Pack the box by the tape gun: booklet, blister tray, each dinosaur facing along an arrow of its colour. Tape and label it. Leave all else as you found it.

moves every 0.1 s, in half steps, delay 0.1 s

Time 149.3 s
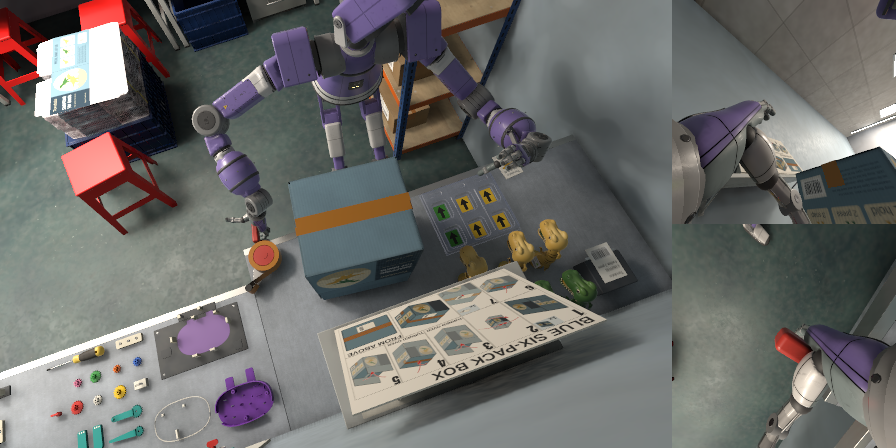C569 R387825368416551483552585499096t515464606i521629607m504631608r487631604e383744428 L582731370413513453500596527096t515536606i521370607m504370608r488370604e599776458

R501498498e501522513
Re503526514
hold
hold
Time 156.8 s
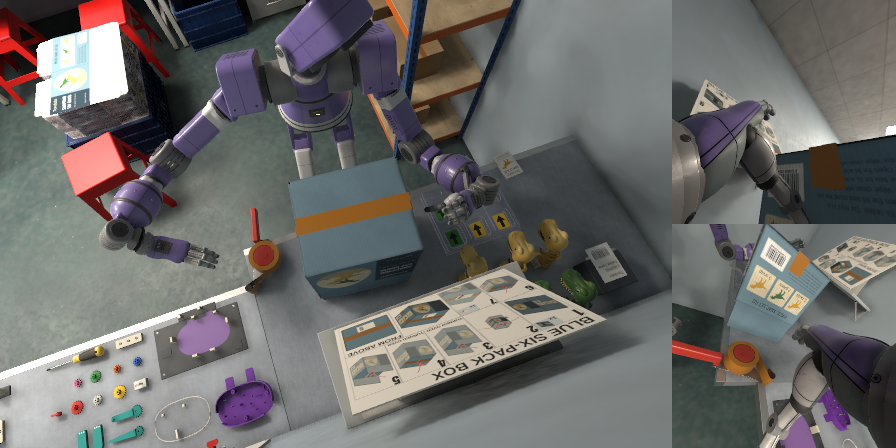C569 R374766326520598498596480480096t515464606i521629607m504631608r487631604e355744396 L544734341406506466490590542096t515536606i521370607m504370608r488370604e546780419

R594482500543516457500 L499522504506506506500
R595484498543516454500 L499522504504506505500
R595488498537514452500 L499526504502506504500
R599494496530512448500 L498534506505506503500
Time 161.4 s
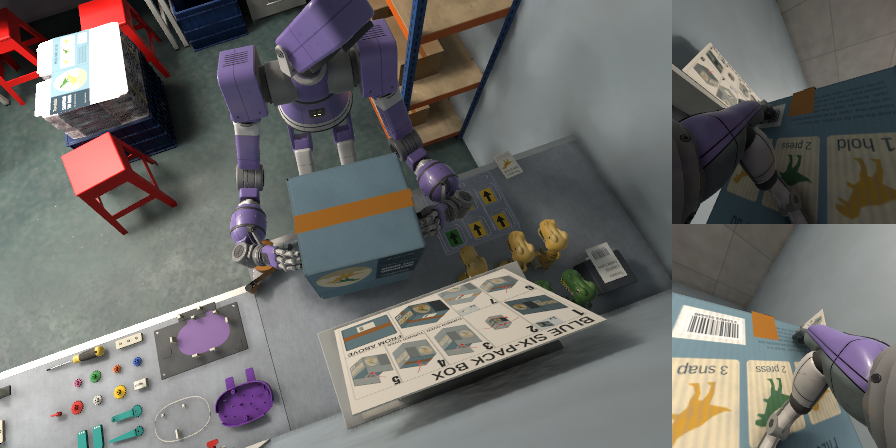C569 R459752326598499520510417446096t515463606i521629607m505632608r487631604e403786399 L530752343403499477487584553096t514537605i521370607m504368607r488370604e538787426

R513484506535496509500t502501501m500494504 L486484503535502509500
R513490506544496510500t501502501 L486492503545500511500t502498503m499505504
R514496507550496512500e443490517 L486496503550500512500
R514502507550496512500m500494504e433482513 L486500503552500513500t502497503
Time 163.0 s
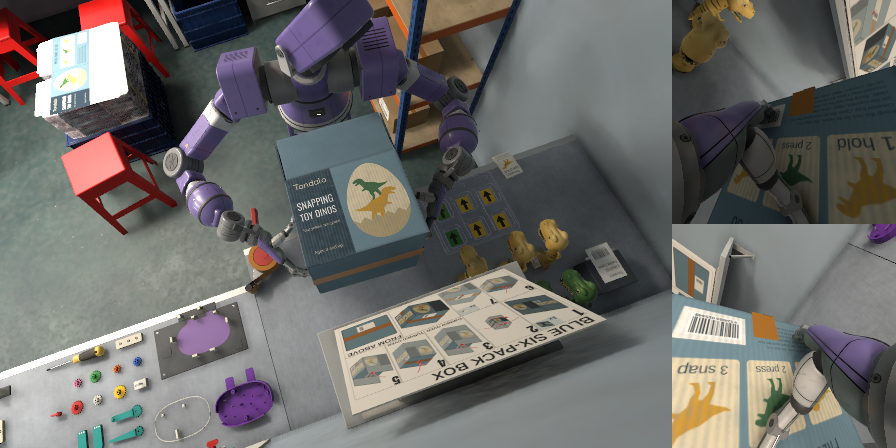C569 R459757329597501525520553418096t515463605i521629607m504632607r487631604e360753396 L530757349404500472476448582096t516537606i521370607m504369607r488370604e576762456

R513528513556496513500 L486528510557498516500m499508505
R511528512555496515500t501503503m501491505 L485528512557498516500t501496504
R512528511555496515500e522488464 L485528512555500518500
R515530510555496515500m501490505 L487530508555500518500m500508505
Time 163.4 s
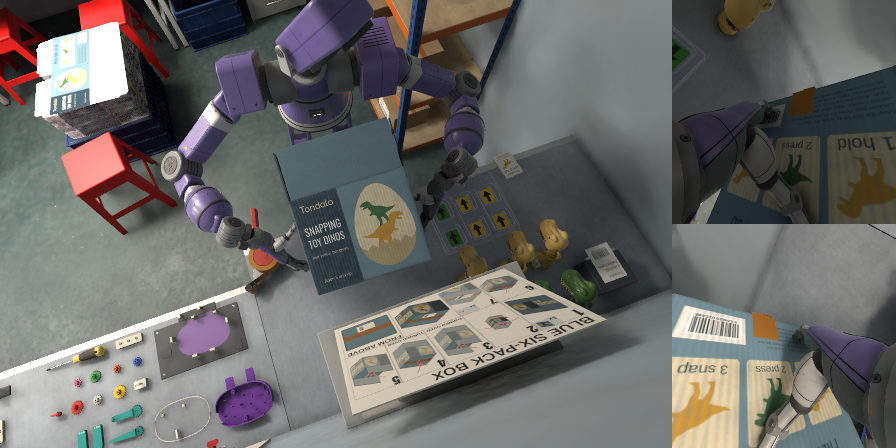C569 R459764330596502527513584447096t516463606i521629607m504631607r487631604e362750390 L529764351404501471483417552096t516537605i521370607m504369607r488370604e581754453

R515532510555496515500m501490506 L487534508555498518500
R513534509553498514500 L486536507554498517500
R514538507555498515500t499504504 L486538507554498517500m500509505
R514536507553496514500 L488538504551500517500t500496503
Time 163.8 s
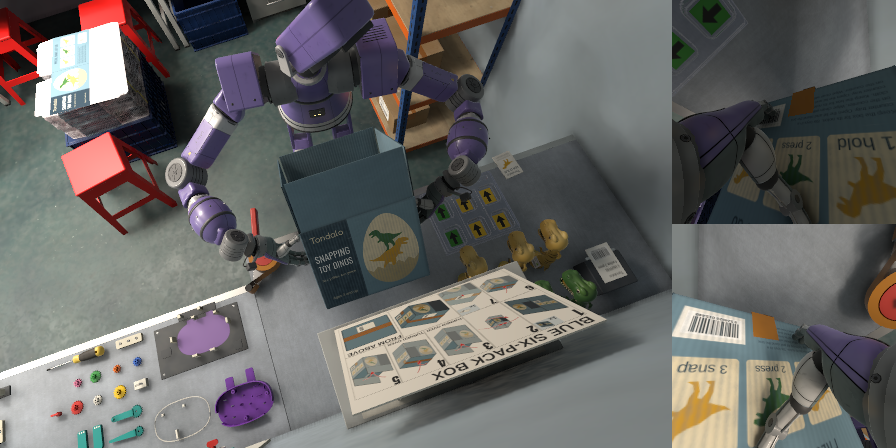C569 R458772331596502529503599485096t516463606i521629607m504631608r487631604e367749383 L529771353405501470494401514096t516537606i521370607m504369607r488370604e582753447

R516532506549496513500 L486536503549500516500m500509505
R516530506546498514500t499504503m501489506 L486532503549498516500m500510506
R516528506546498514500 L487528501547498517500t499496504
R514522504541498511500 L487522498539500514500m499510506
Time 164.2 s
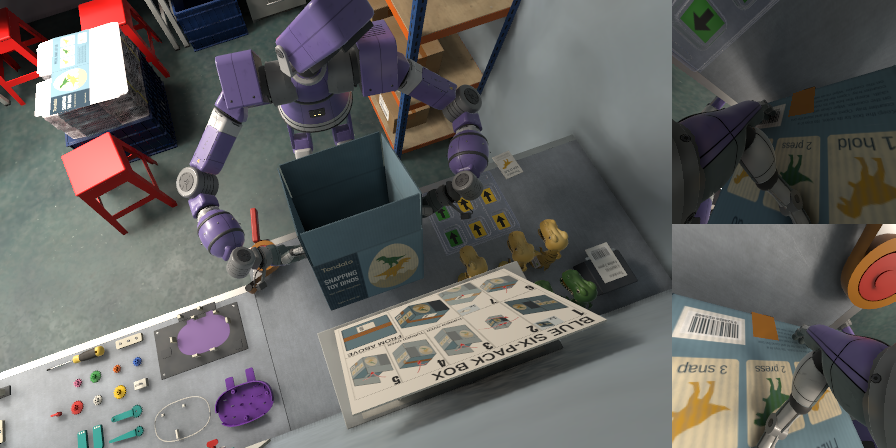C569 R459780332595502531490597523096t516463606i521629607m504631608r487631604e376750376 L529780355405502469506403476096t516537605i521370607m505369608r488370604e579755439

R515518503535498509500m501489505 L487518498534500513500
R515512503524500507500t498504503 L487514498525500509500
R516506506517500504500m500488505 L487508498517500507500t499496503
L487502498m499510505
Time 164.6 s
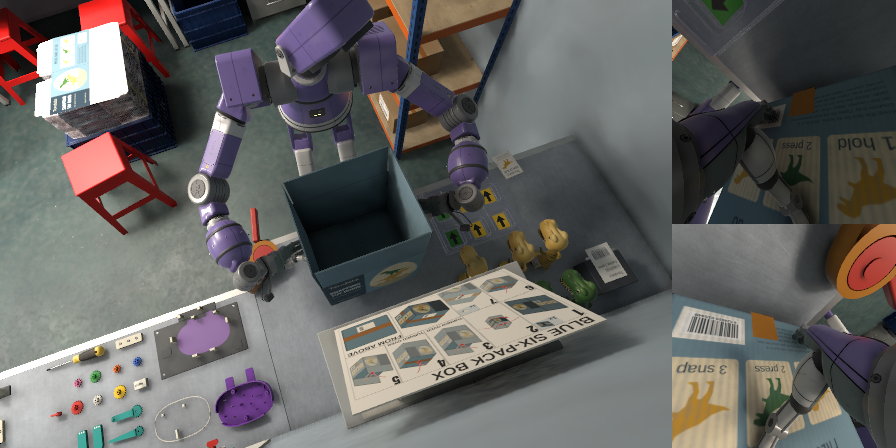C569 R459785331594502533482587547096t516463606i521629607m505631608r487631604e385751371 L529784355405502469514413453096t516537606i521370607m504369608r488370604e577758433

hold
L486498496
hold
R515498503m500488506
R515500503 L488502497
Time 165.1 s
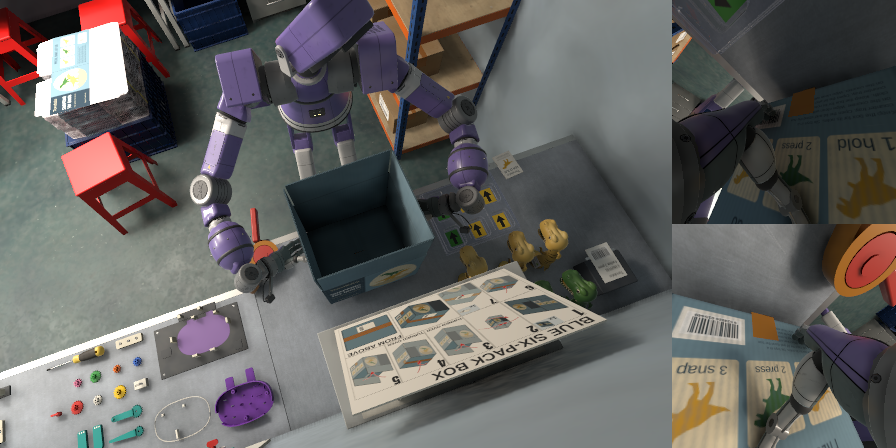C569 R459785332594502533481585550096t515463605i521629607m504631608r487631604e386751371 L529785355405502469515415449096t515537605i521370607m504369608r488370604e576758432

R515504503 L488506497m499511504
R514510504t498504504 L488510497501500503500t499495504
R514514504 L488514497
R514516504 L488516497
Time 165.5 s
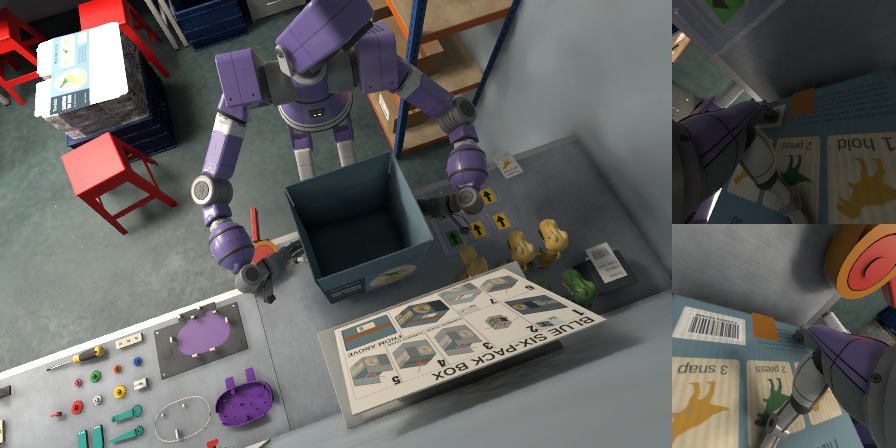C569 R459787332594502533481585549096t515463606i521629607m504629608r487631604e387751371 L529787355405502469515415449096t515537605i521370607m504371608r488370604e576758432

R517514504 L488516497m500509505
R517512504t499504503m501490505 L488514497m500508505
R514510504501502498500 L486510496
R514508504m501491505 L486508496m500507505
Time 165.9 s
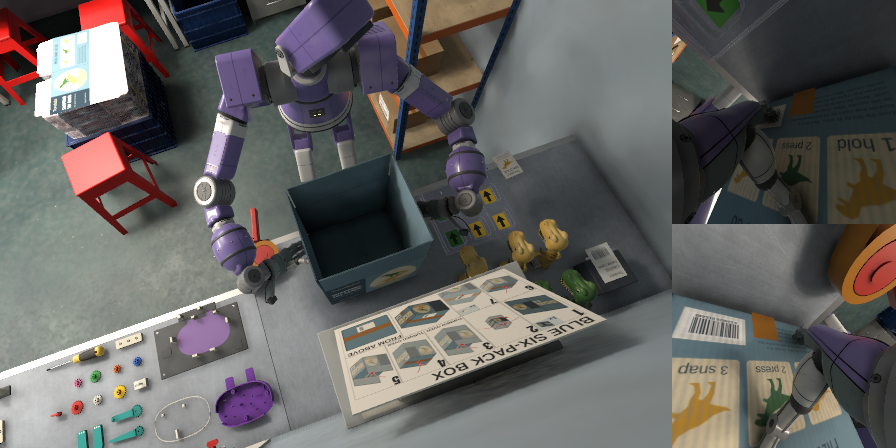C569 R459791332594502533480585549096t515464606i521629607m504629608r487631604e388753371 L529791355405502469515415449096t514537605i521370607m504371608r488370604e575760432

R514506504 L486506496
R517502504501500496500 L486504496m500507504
Rm500491505 Lt501496503m500507504
R515496503 Lm500506504
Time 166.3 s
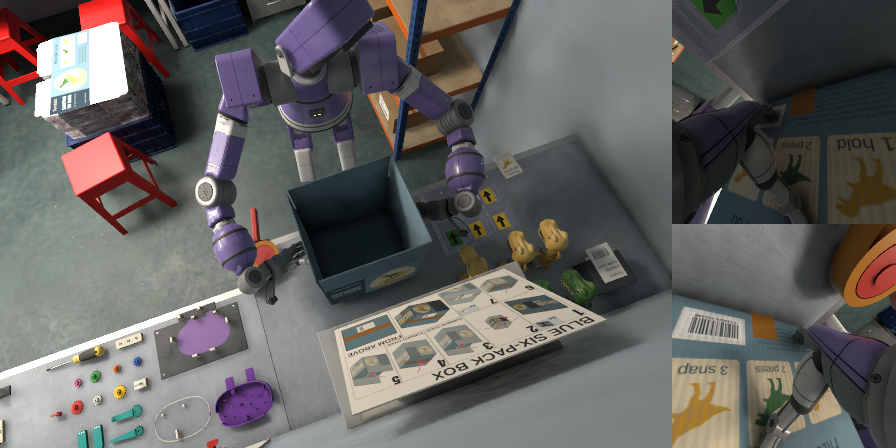C569 R459793332594502533481584550096t514464606i521629607m505630608r487631604e389754371 L529792355405502469515415449096t514536606i521370607m504371609r488370604e574760432

hold
Rm500491505 Lm499506504
Rt500504503
R514496504 L488498497m499506503
R506496502m500492505 L496496499t500497503m499505503
R495496497 L507496504
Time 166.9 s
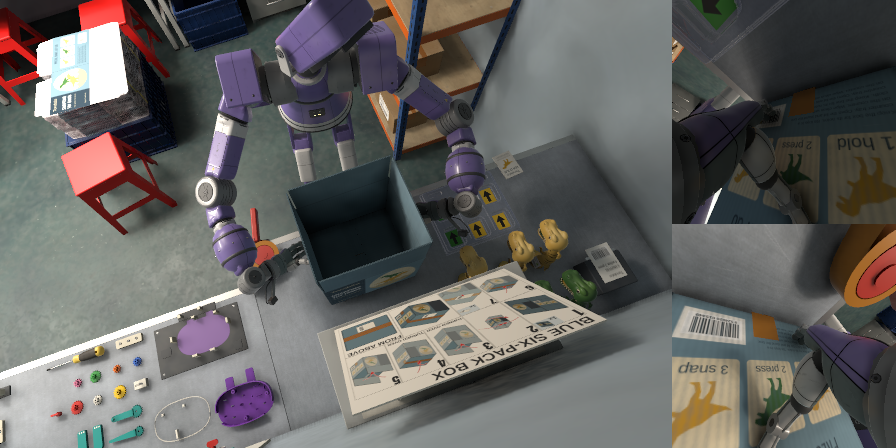C569 R459793332594502533481584550096t515464606i521629607m504630609r487631604e389754371 L529792355405502469515415449096t515536606i521370607m504371609r488370604e574760432

R478496490 L523498508
R466498487t500500501m500497501 L535500512t499499501
R465500488t500497498m500505497 L535500512t500502498m500496498
R472500491m500507496 L528498509t500503498m501495497
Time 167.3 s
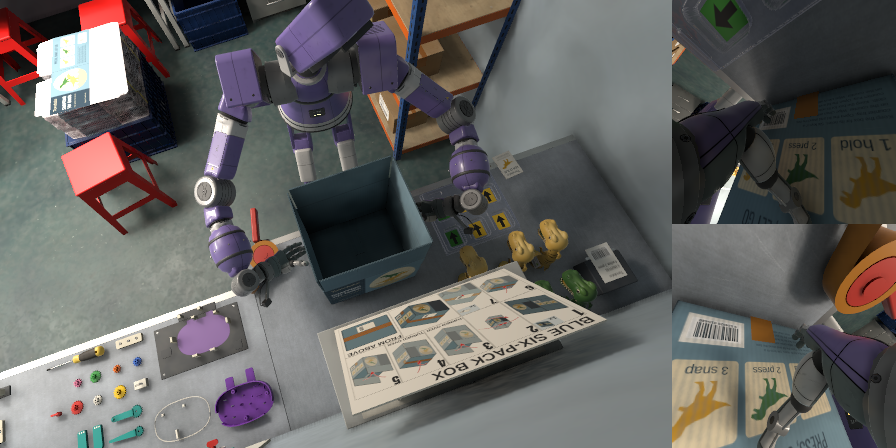C569 R454792330594501533482585550096t515467609i521629607m504622613r487631604e389753371 L534792357405501469516415449096t515533609i521370607m503375612r488370604e575759433

R484500494m500507496 L514500504m501495497
L506500502
Rt500499499 Lt500501499
hold
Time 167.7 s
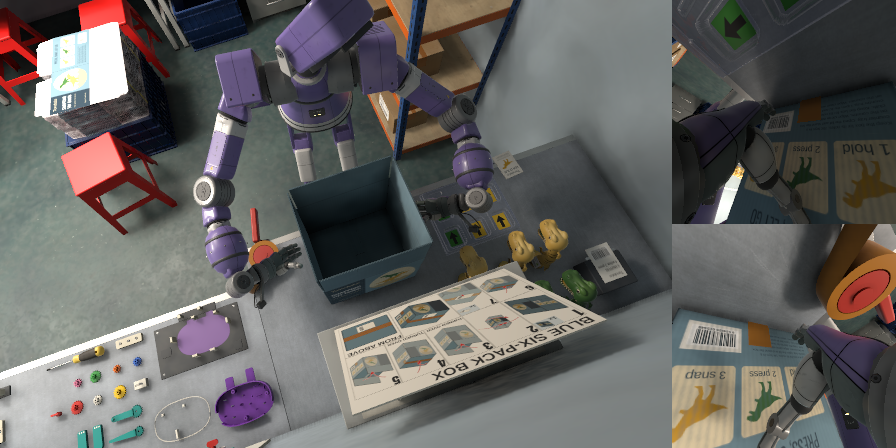C569 R451792329594501533482585550096t515464607i521629607m504630608r487631604e388752370 L537792358405501469516415449096t515536607i521370607m504370608r488370604e576758434

R500498500 L500498500498500499500
R497488498492500497500 L504488498491500496500
R494476494480500494500e467486509 L509476497483500493500
R488458489466500489500 L517458497469500489500
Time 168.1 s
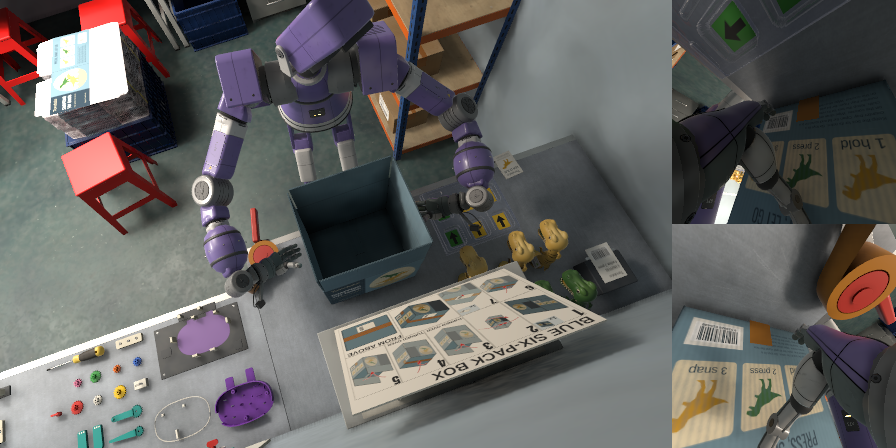C569 R450790328594501533483587546096t515464606i521629607m504630608r487631604e387752371 L538790358405501469514413453096t515537606i521370607m504370608r488370604e577758435

R484438484455500484500 L524440497454500486500
R483428482446502481500 L528428497445500482500
R482420481438502478500 L531418494437500479500
R482416483437500479500 L525414495437500479500
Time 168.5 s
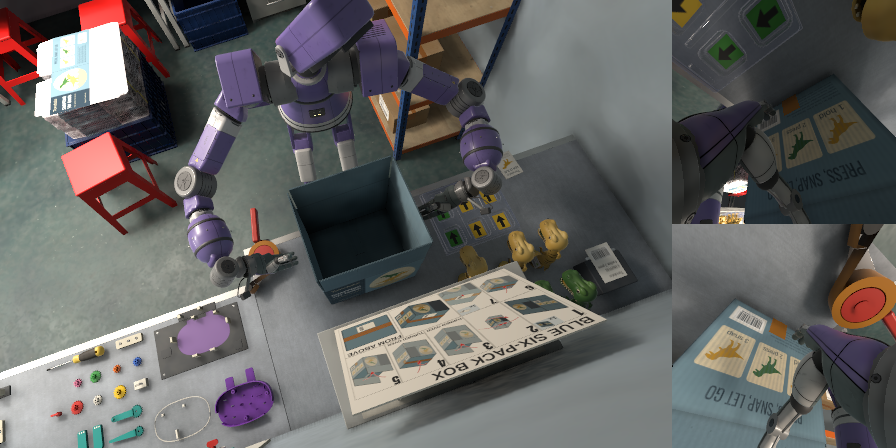C569 R447777325595501532495599511096t515464606i521629607m504630608r487631604e375748376 L543776357405502469502401488096t515537606i521370607m504370608r488370604e582751443

R486412486437500479500 L521412497437500479500
R492406490438500478500 L516406498437500479500
R496404495438500478500 L508404498437500479500
R497402498438500478500e464482532 L503404499437500479500
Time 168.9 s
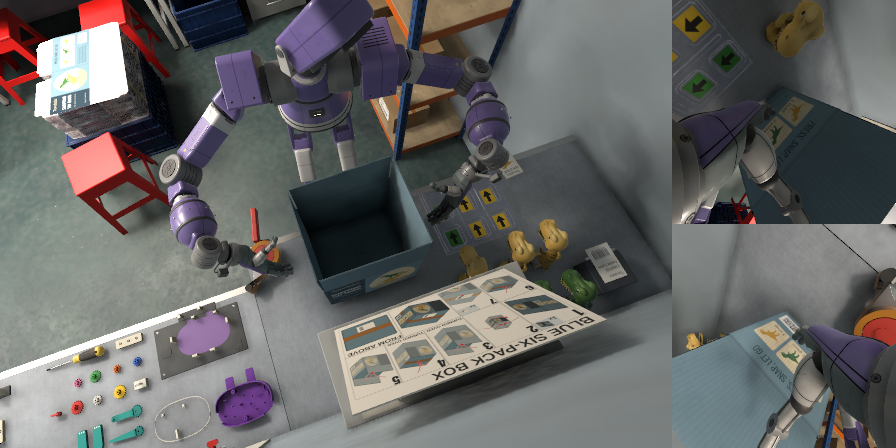C569 R445757322595501532511592463096t515464606i521629607m504630608r487631604e364744383 L547756356405502468486408536096t515537606i521370607m504370608r488370604e586742455

R498400499438500478500 L500400500437500479500
R500410500444500479500 L500408500442500483500
R500422500450502481500 L501420498450500486500
R500440500461502486500 L501440498462500489500
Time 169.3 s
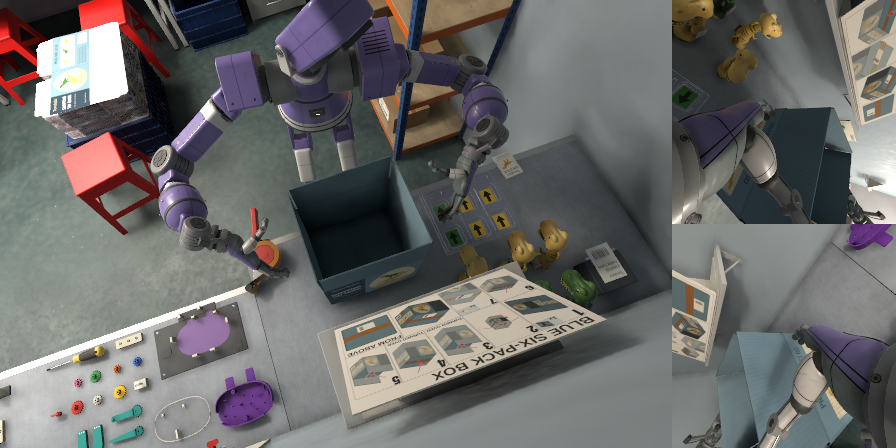C569 R444736322595501531523564427096t515464606i521629607m504630608r487631604e358741389 L547736356405502467474436572096t515537606i521370607m504370608r488370604e584745461

R500462500477500492500 L500460500476500493500
R501480498489500495500 L500482500488500497500
R501494498 L500494500
hold
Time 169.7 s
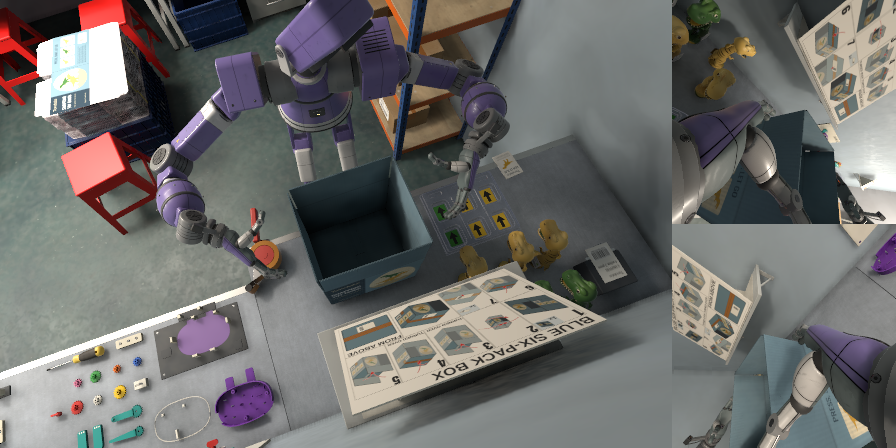C569 R445728322595501530526550417096t515464606i521629607m504630608r487631604e357742390 L548729356406502467471450582096t515537606i521370607m504370608r488370604e583749460

L500500500
R500498500 L500498500
R499484502498500499500e507500500 L500484500499500502500e496500495
R501464503e517494499 L499464502497500501500e493488493
R501446503497500501500e522482500 L499448504e493470493
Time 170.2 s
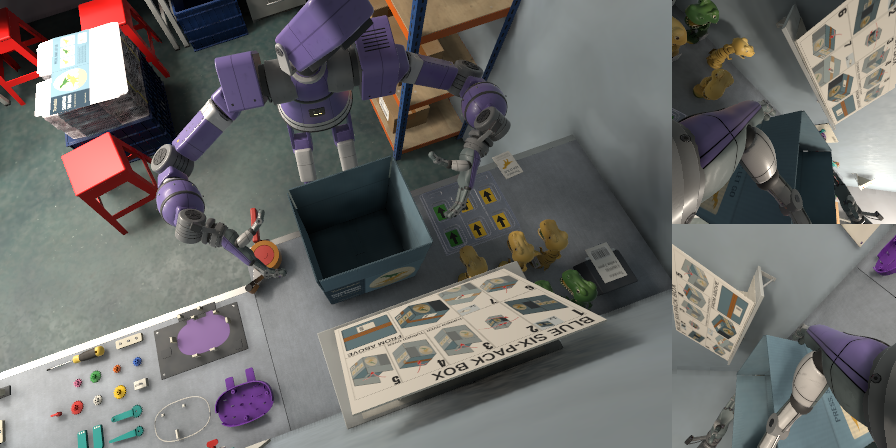C569 R444726322595500530526549417096t515464606i521629607m504630608r487631604e358742390 L547726356406500467471451582096t515537606i521370607m504370608r488370604e582749460

R499444502e524476499 L501446503498500499500e496460495
R499450502e526474501 L500452500e495460497
R500466500e527476503 L501464498e492464497
R502484497e529480507 L502480497503500499500e490470501
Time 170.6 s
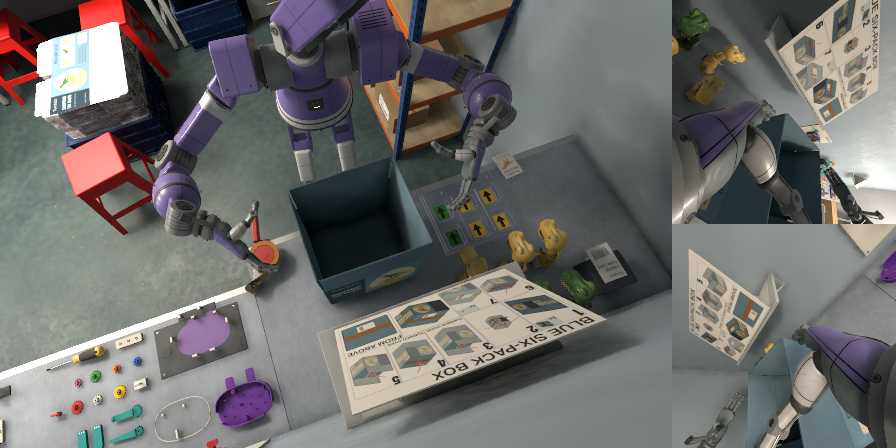C569 R444714323595501530526548416096t515464606i521629607m504630608r487631604e363737390 L547714357405500467471452583096t515537606i521370607m504370608r488370604e581742459

R502506494504500501500e527494506 L501504496504500501500e490484501
Re515504503 L501512496
R501510498
L499496502500500500500
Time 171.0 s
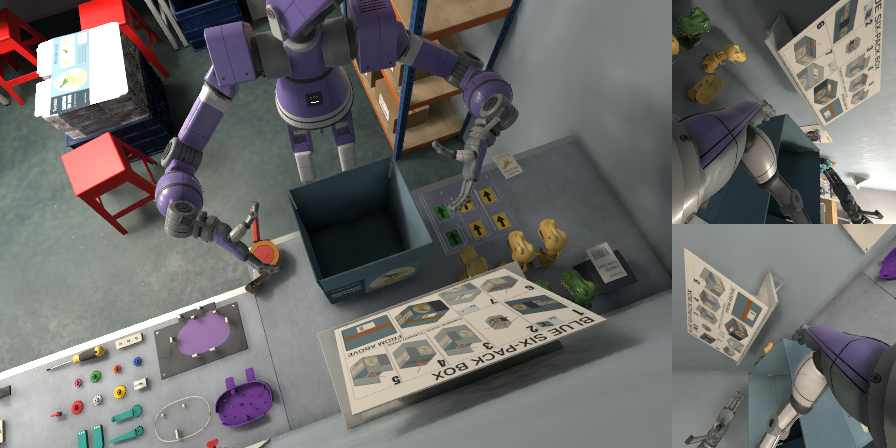C569 R445714322595500530526551418096t515464606i521629607m504630608r487631604e368735391 L548714356405501468472450582096t515537606i521370607m504370608r488370604e579738458

hold
hold
B494496508
B484488523
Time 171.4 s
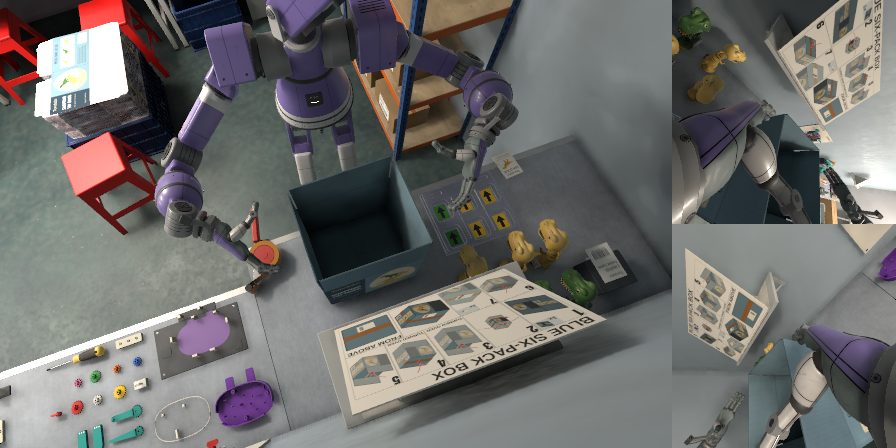C569 R445714322595501530526550418096t515464606i521629607m504630608r487631604e368735391 L548714356405501467472450582096t515537606i521370607m504370608r488370604e579738458

B475480535
B472477539
B477481532
B488490518
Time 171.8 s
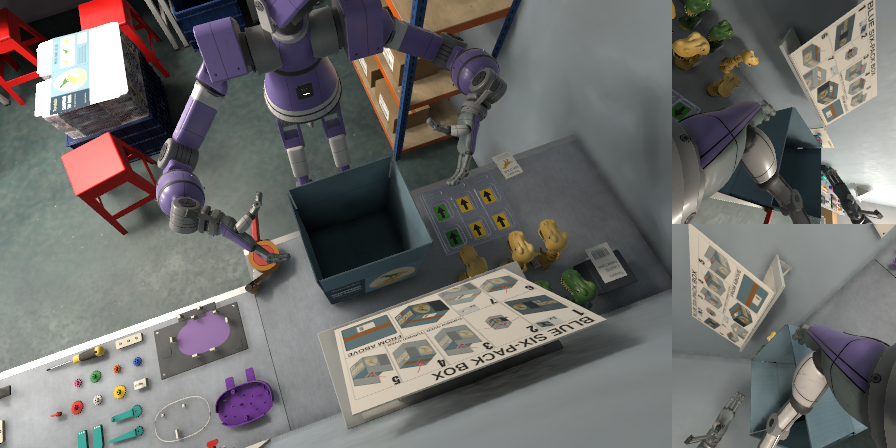C569 R447713330592500540534550420096t515464606i521629607m504630608r487631604e365735391 L546713375409501458463450579096t515537606i521370607m504370608r488370604e570738477

hold
hold
hold
hold
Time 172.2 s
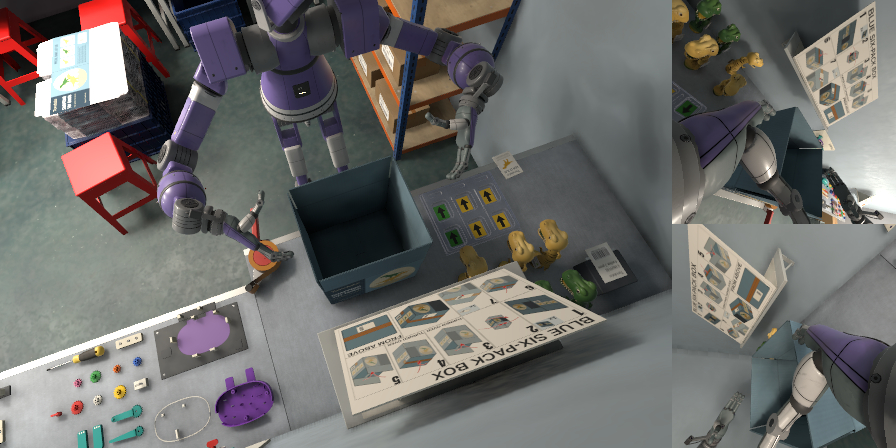C569 R450714330591501542536550421096t515464606i521629607m504630608r487631604e364735390 L548714377410501456462450578096t515537606i521370607m504370608r488370604e566738483

hold
hold
hold
hold
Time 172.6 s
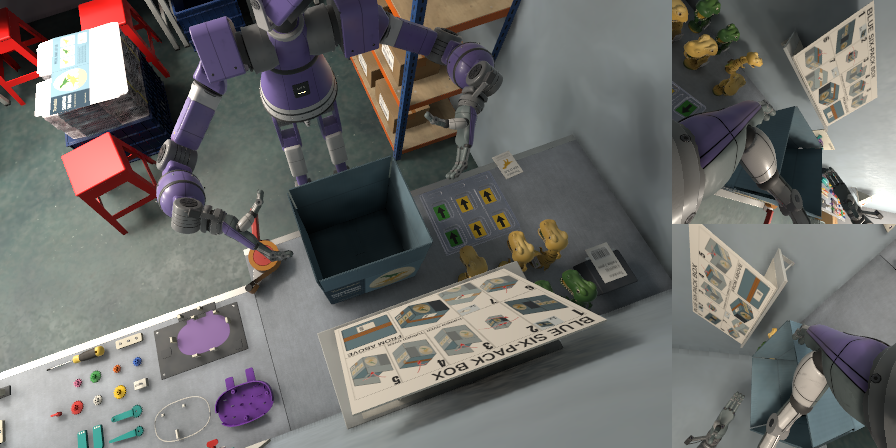C569 R449714330591501541536550421096t515464606i521629607m504630608r487631604e364735390 L547714377410501456462450578096t515537606i521370607m504370608r488370604e566738482

hold
R494478501494504506500 L495494497494508494500
R488450499488506511500 L492486490490520486500
R482416498479510520500 L487474484482532476500
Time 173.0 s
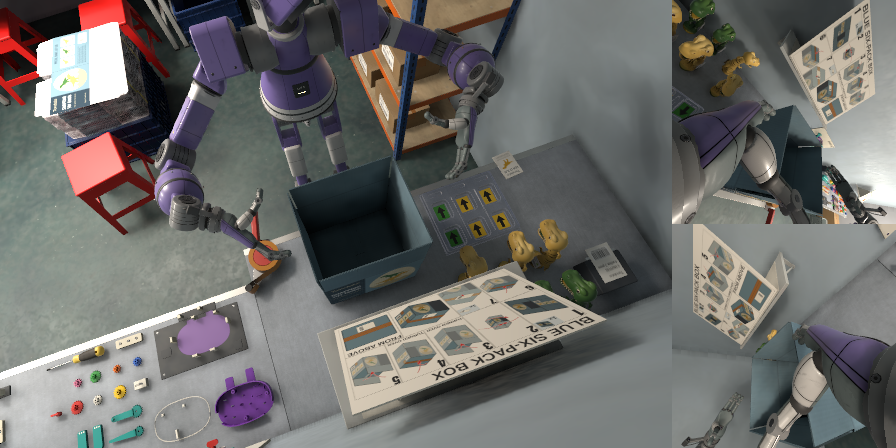C569 R448710330592504540533548419096t515464606i521629607m504630608r487631604e364734390 L546713377408503461464453581096t515537606i521370607m504370608r488370604e566738481

R478394500472514527500 L482468481478542468500
R474376502466518530500 L478462478473548465500
R474378502467518528500 L477464477473548465500
R476378501468516529500 L477462477474548463500
